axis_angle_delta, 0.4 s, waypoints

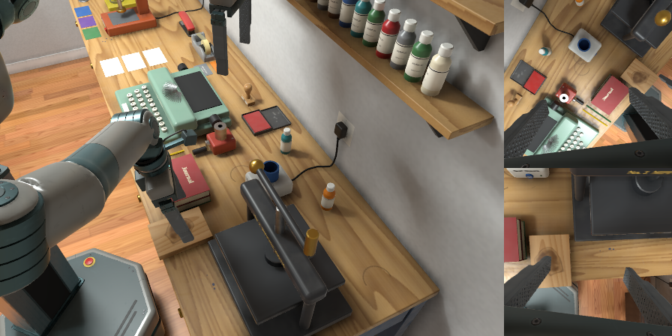R 510 84 202, 20 7 -98, 56 -82 5, 115. L 524 382 442, 0 0 -100, 0 -100 0, 128. Camera 837 -371 943, -23 64 -74, 94 34 0

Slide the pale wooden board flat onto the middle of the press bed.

right position: -10.6 2.2 -7.2; rotation: -0.32 0.69 0.64 16.0; gripper: 12.1
left position: 0.0 0.0 0.0; rotation: 0.81 -0.55 -0.21 0.1
